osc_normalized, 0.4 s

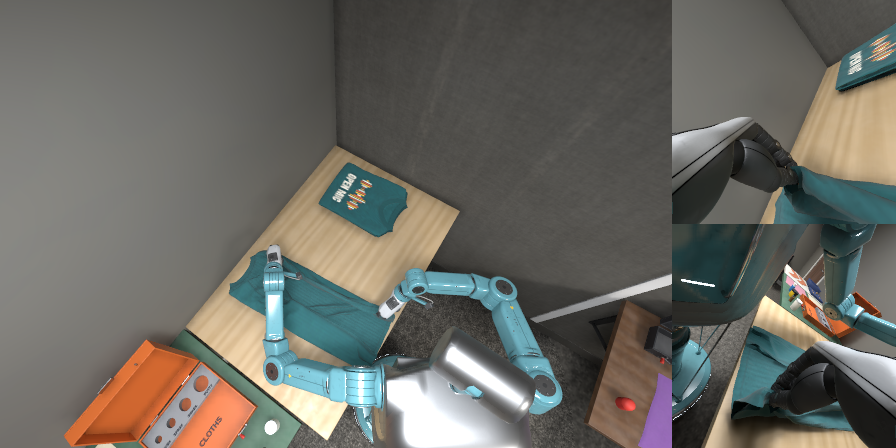R 331 130 105, 0 0 -100, -57 82 0, 0, tips 16 38 125, 22 52 126, 4 50 126. L 539 558 126, 22 7 -97, -93 -28 -23, 0, tips 14 -37 125, 21 -49 125, 4 -48 125. Base. Camera 105 294 1385, 42 3 -91, 3 -100 -2

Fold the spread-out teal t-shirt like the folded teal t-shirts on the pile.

[0.190, -0.102, 0.006, 0.000, 0.000, 0.000, 1.00, 0.000, 0.000, 0.000, 0.000, 0.000, 0.000, 0.000, 0.000, 0.000, 0.262, -0.121, 0.003, 0.002, -0.026, -0.051, 1.00, 0.000, 0.000, 0.000, 0.000, 0.000, 0.000, 0.000, 0.000, 0.000, 0.000, 0.000, 0.000]
